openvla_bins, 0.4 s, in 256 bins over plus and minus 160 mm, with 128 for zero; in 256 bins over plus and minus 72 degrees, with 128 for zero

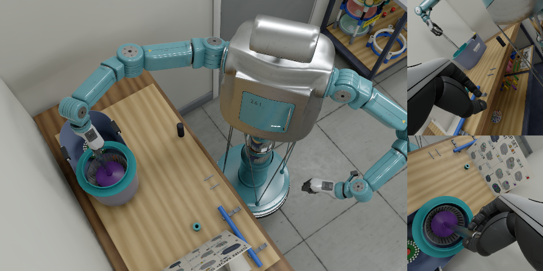R -400 23 1487, -34 15 93, 59 80 9, 17, tips 16 31 124, 21 60 124, 3 65 124. L 413 218 1645, -31 35 88, 92 35 18, 2, tips 15 -34 124, 16 -59 125, 6 -44 74. Base. Camera 1775, -2 -46 -89

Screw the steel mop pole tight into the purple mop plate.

126 129 128 129 166 202 5 128 128 128 128 128 128 128 128 128 128 128 128 128 128 128 6 128 128 128 128 128 128 128 128 128 128 128 128
